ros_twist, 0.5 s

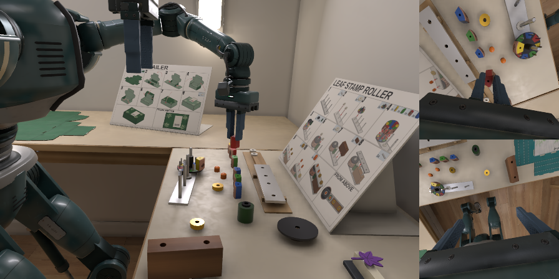R 317 -153 305, 0 0 -100, 0 -100 0, 110. L 517 110 113, 1 0 -100, -73 68 -1, 17. Base. Camera 410 -676 328, 5 96 -28, 100 -4 3

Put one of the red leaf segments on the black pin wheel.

right_twist: {linear: {x: 0.000, y: 0.000, z: 0.000}, angular: {x: 0.00, y: 0.00, z: 0.00}}
right_gripper: {position: 0.110}
left_twist: {linear: {x: -0.077, y: 0.018, z: 0.028}, angular: {x: 0.02, y: 0.00, z: -1.71}}
left_gripper: {position: 0.015}
cmd_vel: {linear: {x: 0.000, y: 0.000}, angular: {z: 0.000}}
